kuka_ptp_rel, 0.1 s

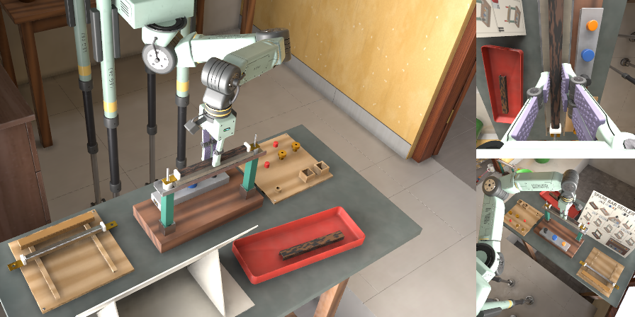R joints -40 108 73 99 69 103 24, 687 -103 242, 0 0 -100, -100 -3 0, 15. Torso joints 618. Base. Camera 1525 -690 1166, -58 46 -67, 55 83 10

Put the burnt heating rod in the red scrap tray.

PTP_REL {A1 0.15, A2 0.63, A3 -0.57, A4 -0.74, A5 -0.57, A6 0.64, A7 0.19}
GRIP(8.4)
